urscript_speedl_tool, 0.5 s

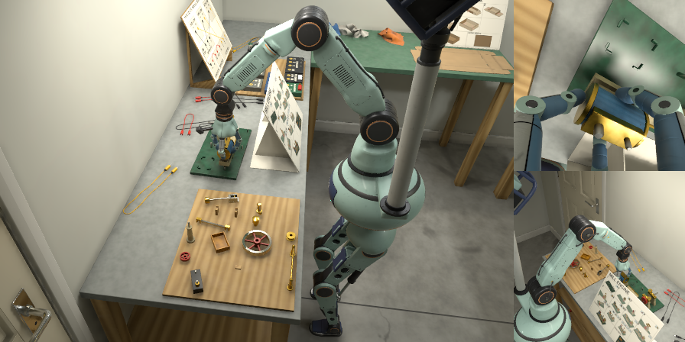R -93 895 1165, 0 100 0, 17 0 99, 41, tips 0 -27 145, 26 15 146, -24 15 146. Base. Camera 1853, 2 65 76, 100 -3 0

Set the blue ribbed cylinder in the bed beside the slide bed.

speedl(in_tool([-0.001, -0.004, 0.013, 0.02, 0.00, -0.02]), a=5)
rq_move(209)
set_thumb([0.000, 0.000, 0.000])
set_index([0.000, 0.000, 0.000])
set_middle([0.000, 0.000, 0.000])
set_base([0.000, 0.000, 0.000])
